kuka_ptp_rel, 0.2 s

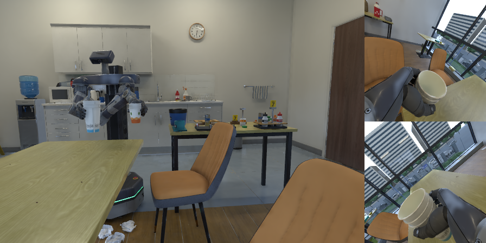R joints -31 66 -33 38 -16 -29 127, 678 299 943, 37 89 -26, 93 -38 0, 77, tips 15 2 125, 21 93 126, 4 93 125, -13 91 122, -28 90 109. L joints -28 49 74 121 -23 -64 39, 488 459 930, 86 4 -50, 5 -100 0, 66, tips 15 -8 124, 21 -88 125, 4 -89 125, -12 -85 122, -28 -85 109. Torso joints 439. Base. Camera 1666 986 1022, -97 -20 -13, -20 98 -1

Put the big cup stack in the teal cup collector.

R: GRIP(62.0)
L: PTP_REL {A1 -0.01, A2 0.03, A3 -0.03, A4 -0.01, A5 -0.06, A6 0.00, A7 0.01}
L: GRIP(50.2)
SET_base({forward -0.7, left -0.2, turn_left 1.29})
